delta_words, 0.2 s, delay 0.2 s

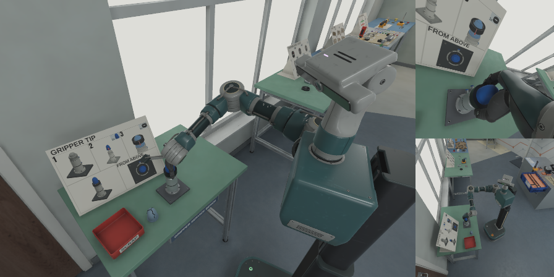R -148 709 654, -1 100 0, -23 0 97, 49, tips 16 12 124, 23 78 125, 5 75 125, -10 42 56, -22 42 51. Base. Camera 844, 1 63 78, 100 -1 0

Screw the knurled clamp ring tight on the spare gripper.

R right 1 down 1 near 4 cw 53 tipright 1 close 15t504521497i499486498m501489497r500500500l500500500 B500500500
